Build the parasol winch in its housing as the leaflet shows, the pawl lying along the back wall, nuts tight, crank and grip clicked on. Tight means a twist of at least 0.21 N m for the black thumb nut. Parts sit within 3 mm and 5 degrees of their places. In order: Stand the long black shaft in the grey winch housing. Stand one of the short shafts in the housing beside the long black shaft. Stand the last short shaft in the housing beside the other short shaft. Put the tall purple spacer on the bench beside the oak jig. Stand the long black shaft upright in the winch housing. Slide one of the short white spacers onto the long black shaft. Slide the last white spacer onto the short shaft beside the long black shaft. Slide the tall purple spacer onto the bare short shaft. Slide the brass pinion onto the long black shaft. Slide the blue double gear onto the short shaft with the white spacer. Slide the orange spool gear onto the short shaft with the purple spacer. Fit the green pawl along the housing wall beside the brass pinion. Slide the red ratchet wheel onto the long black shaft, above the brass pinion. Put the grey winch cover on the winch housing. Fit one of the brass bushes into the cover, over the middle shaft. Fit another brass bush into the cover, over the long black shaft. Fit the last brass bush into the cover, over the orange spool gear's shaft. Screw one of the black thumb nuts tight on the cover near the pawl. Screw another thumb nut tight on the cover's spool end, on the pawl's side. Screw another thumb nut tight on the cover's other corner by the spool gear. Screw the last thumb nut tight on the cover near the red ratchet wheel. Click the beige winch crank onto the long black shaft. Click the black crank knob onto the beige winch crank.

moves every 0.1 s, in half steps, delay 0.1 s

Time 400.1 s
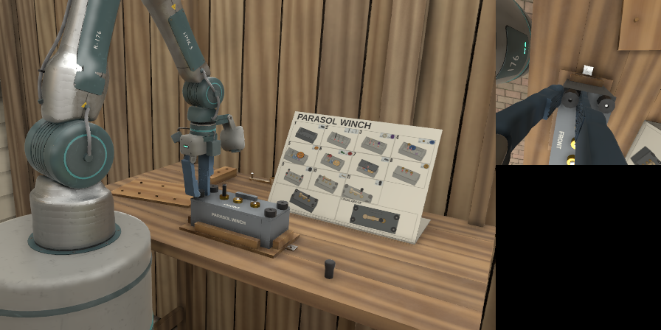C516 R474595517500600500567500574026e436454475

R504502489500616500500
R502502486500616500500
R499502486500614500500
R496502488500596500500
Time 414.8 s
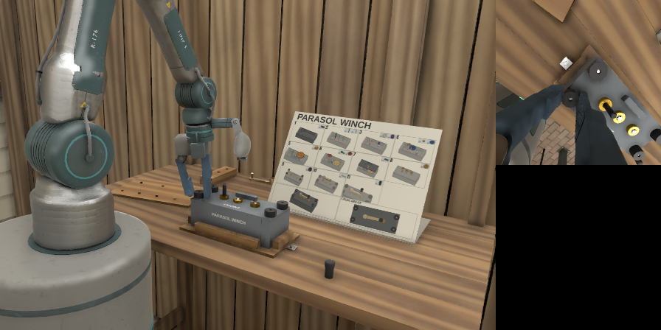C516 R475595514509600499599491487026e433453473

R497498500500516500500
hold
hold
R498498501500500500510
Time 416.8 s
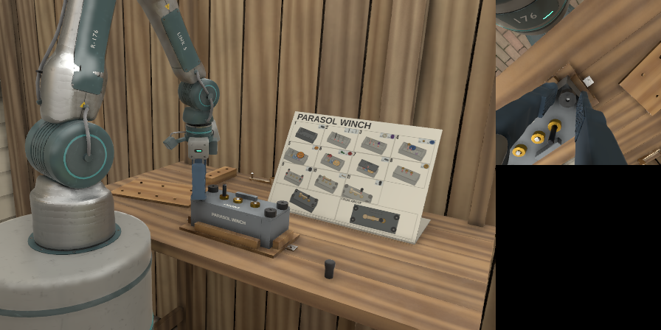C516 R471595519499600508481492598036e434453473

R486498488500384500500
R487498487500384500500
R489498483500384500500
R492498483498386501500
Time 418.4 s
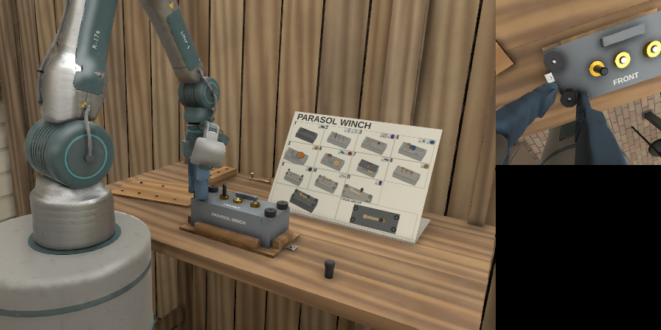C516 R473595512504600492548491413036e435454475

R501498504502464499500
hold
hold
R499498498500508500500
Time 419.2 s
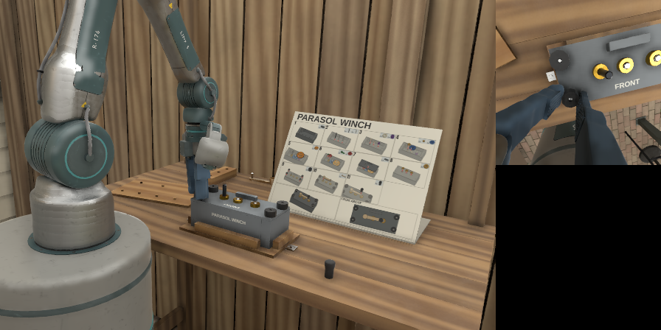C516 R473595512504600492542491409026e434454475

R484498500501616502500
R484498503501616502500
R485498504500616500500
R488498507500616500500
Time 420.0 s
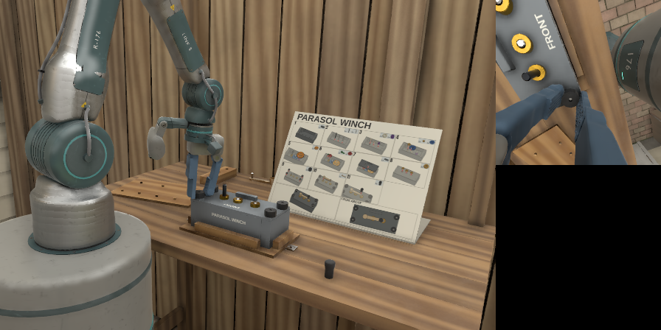C516 R468595514492600497404491473026e436454475

R500498513501614502500
R502498512501616502500
R504498512501616502500
R506498508501614502500
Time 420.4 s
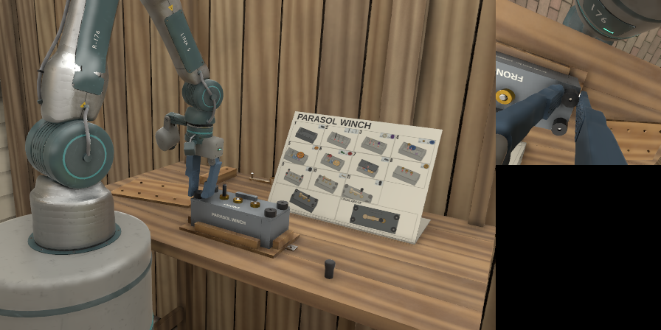C516 R469595517493600504418492556026e435454474

R508496507503614500500
R509496505503616500500
R510498502502616499500
R510498500500614500500
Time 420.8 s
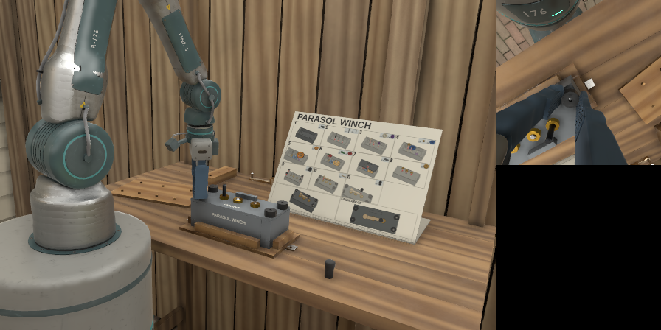C516 R471595519499600509489491599026e435453473

R509498495501612502500
R508498494500612500500
R507498492500610500500
R505498491500610500500
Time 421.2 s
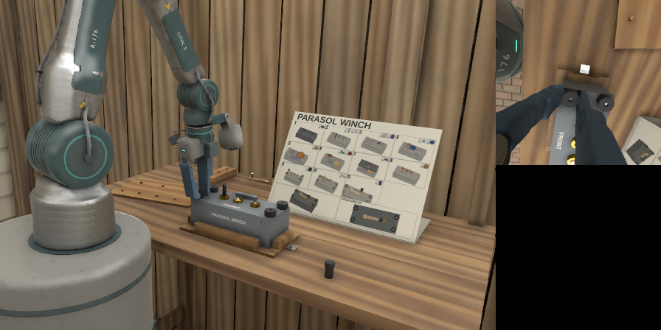C516 R474595518506600506567492574026e434453473

R501498489500612500500
R500498487500612500500
R497498490500596500500
R497498493500572500500
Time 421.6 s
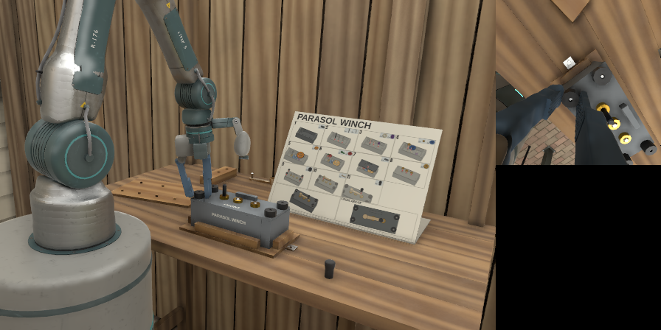C516 R475595515509600500600491501026e433453473

R496498495500542500500
hold
hold
hold
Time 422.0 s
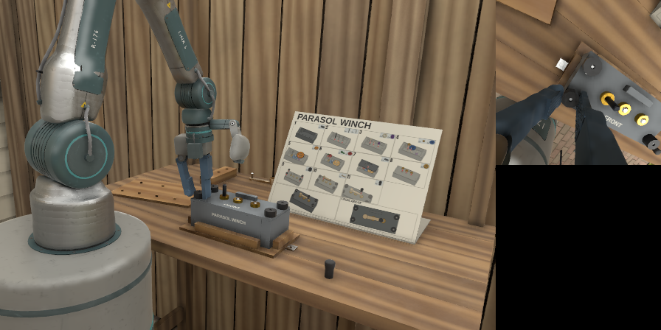C516 R475595514509600498596491475026e434453474

R498496501500498500510
hold
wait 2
R496498501
hold
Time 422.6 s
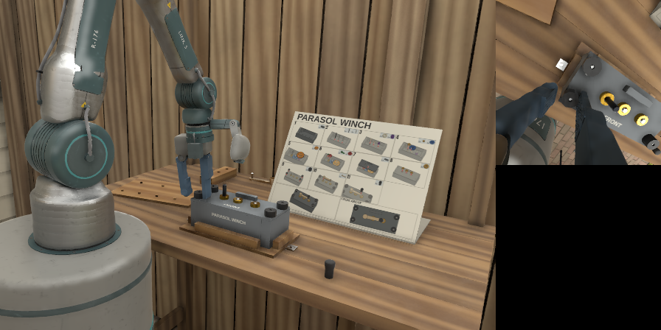C516 R475595514509600498596491475036e434453474

R498498501500488500500
R501498504500464500500
R505498509500434500500
R502496512500408500500
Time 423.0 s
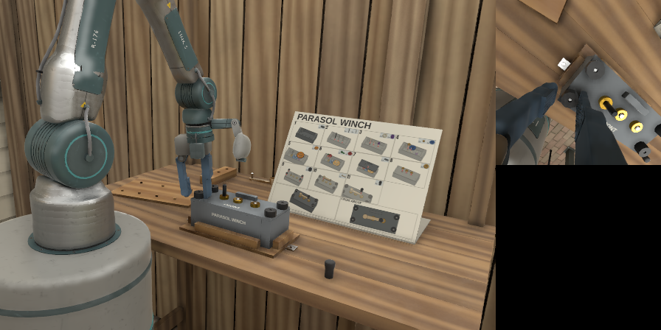C516 R475595515509600499599491493036e434453474

R496496514500394500500
R492498512502390499500
R489498512502390499500
R488498510500390500500
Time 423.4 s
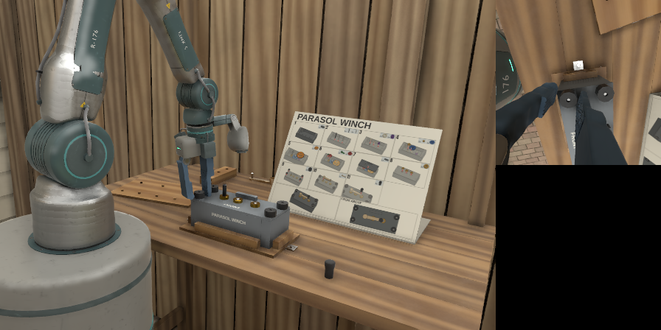C516 R475595518507600506575491565036e434453473

R485498507500388500500
R483498504500388500500
R482498499500390500500
R482498497500390500500
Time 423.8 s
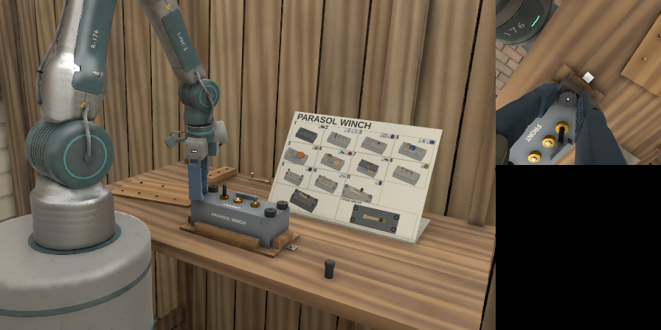C516 R472595519500600508502492600036e434453473

R483498495500388500500
R485498491500388500500
R487498487500390500500
R489498483500390500500
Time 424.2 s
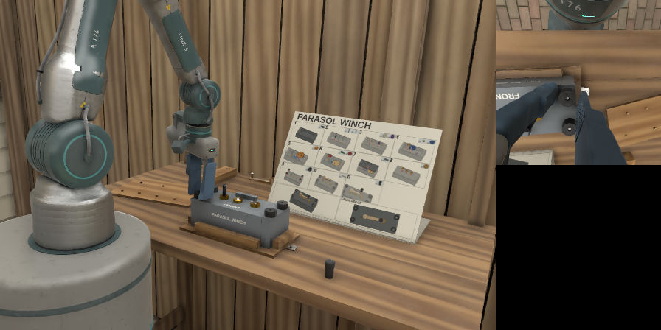C516 R468595518494600506428492568036e435453474

R492498483500390500500
R495498484498390501500
R499498483498398501500
R503498487500418500500
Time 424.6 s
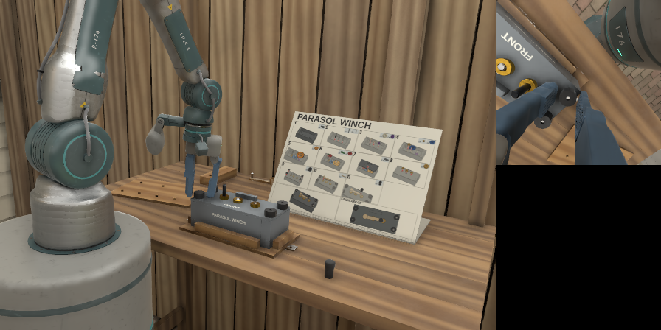C516 R467595515491600500401491493036e435454474

R504498492500446500478
R502498496499474498500
hold
hold
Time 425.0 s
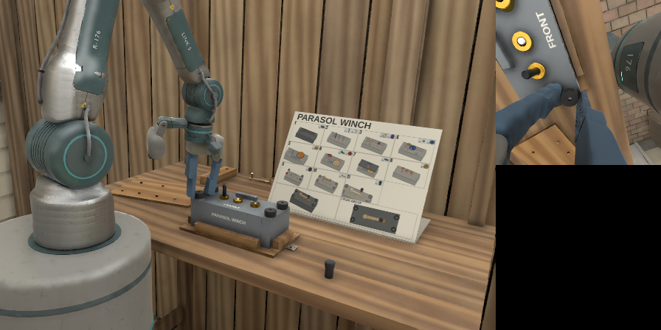C516 R468595514492600497409492460026e435454475

hold
hold
R497498500500514500500
R497498503500536500500
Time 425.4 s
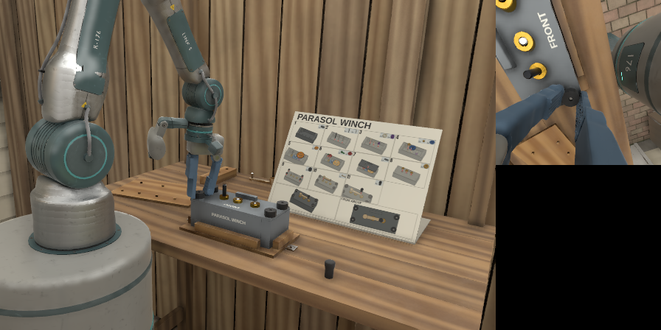C516 R468595514492600497408491461026e435454475

R497498505500562500500
R498498510500588500500
R499498511500604500500
R502498512501610502500
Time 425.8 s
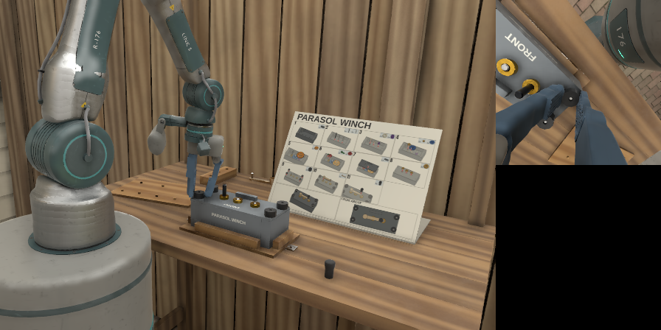C516 R468595516491600501401491513026e436454474

R503498510503610500500
R505498509503608500500
R506498508501608502500
R507498505501610502500
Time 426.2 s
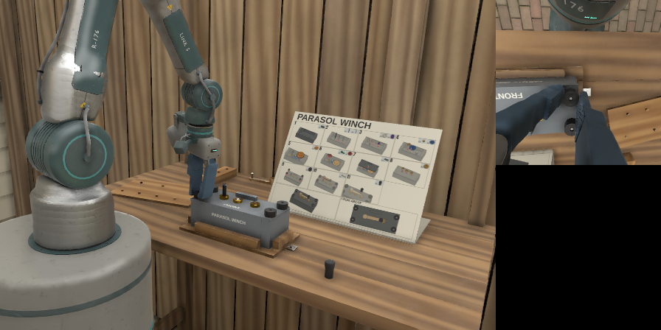C516 R470595518495600507442492581026e435453473

R508498504503610500500
R508498501502610499500
R509498498502610499500
R507498497503610500500
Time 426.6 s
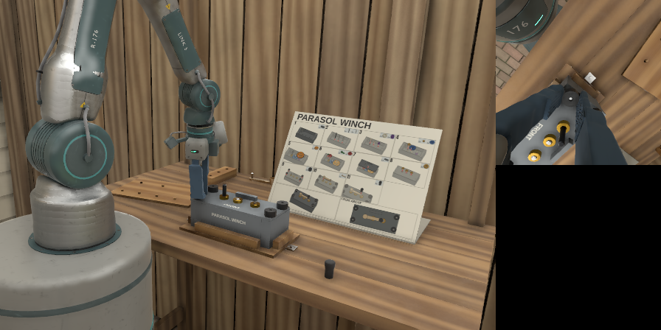C516 R473595518502600508520492598026e434453473

R506498495503600500500
R503498497502580499500
R502498496500566500500
R500498497500560500500
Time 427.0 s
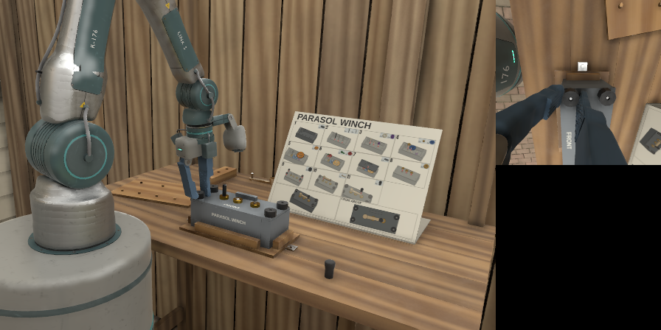C516 R474595517506600505576492564026e434453473

R500498497500554500500
R499498498502546499500
R499498498502534499500
R498498501500520500500
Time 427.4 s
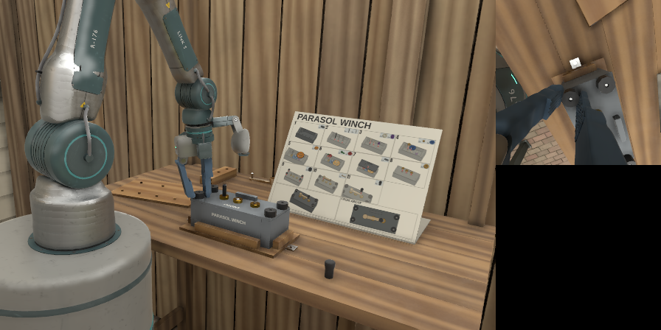C516 R475595516508600503594491534026e433453473

hold
hold
R498498501502502499510
R500498503502502499508
hold
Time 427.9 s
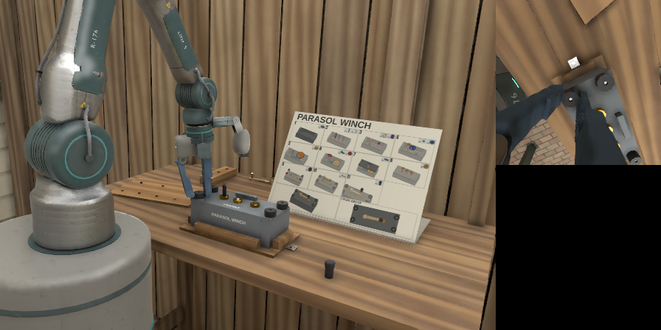C516 R475595516508600502595492529026e433453473

hold
hold
hold
hold
hold
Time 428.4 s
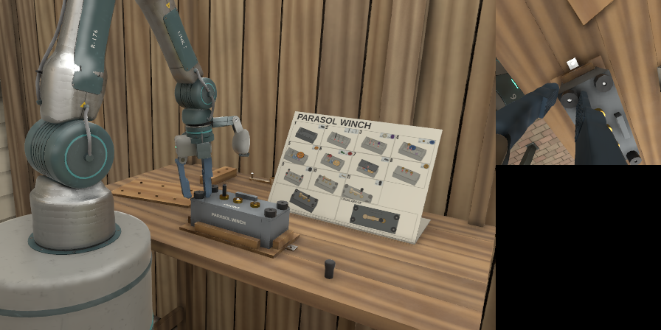C516 R475595516509600502596491528034e433453473

R499498498500488500500
R497498497500478500480
R497498497500484500500
hold
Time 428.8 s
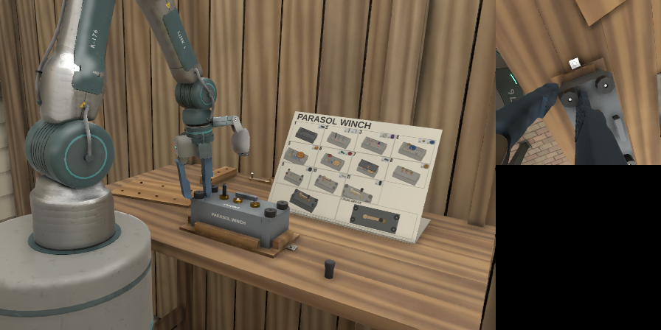C516 R475595516508600503592491537034e433453473

hold
hold
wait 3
R497498500
R497498497501508502500
